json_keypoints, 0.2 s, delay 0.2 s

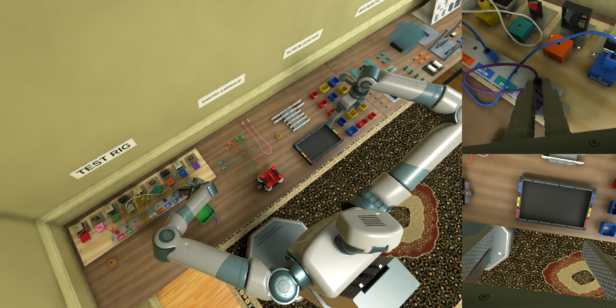R 437 -461 402, 0 0 -100, 0 -100 0, 128. L 682 350 55, 53 44 -72, 64 -77 0, 11. Base. Camera 245 324 1353, 32 -24 -92, -59 -81 0
{"right": {"points": [437.6, -460.9, 522.4, 437.1, -386.7, 402.5, 437.4, -534.7, 402.3]}, "left": {"points": [618.4, 296.6, 141.4, 691.9, 337.9, 54.7, 672.0, 361.6, 54.6]}, "base": [0.0, 0.0, 0.000]}

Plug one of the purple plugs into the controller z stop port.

{"right": {"points": [439.3, -459.9, 522.6, 438.7, -385.9, 402.6, 439.1, -533.9, 402.6]}, "left": {"points": [621.1, 298.6, 144.3, 696.7, 333.1, 55.0, 668.7, 366.9, 55.2]}, "base": [0.0, -0.1, 0.000]}
